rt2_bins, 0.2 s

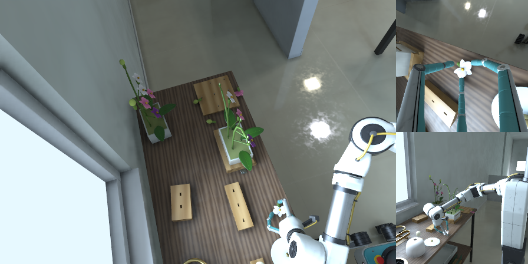R 569 -314 24, -9 -55 -83, 13 82 -56, 51, tips 0 -29 200, 29 16 200, -28 15 200. Base. Camera 813 -158 1079, 0 -48 -88, -98 19 -10

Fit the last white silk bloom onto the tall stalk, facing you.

0 128 128 128 128 128 128 186 128 131 128 128 128 128 128 128 128 128 128 128
